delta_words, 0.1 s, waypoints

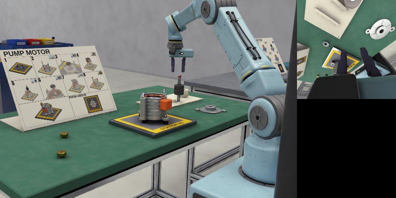R 116 206 1467, 1 100 0, 100 -1 3, 32. Camera 382, 1 23 97, 100 -2 0

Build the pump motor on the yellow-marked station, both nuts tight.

R right 13 down 1 away 46 tipaway 1 ccw 8 close 4
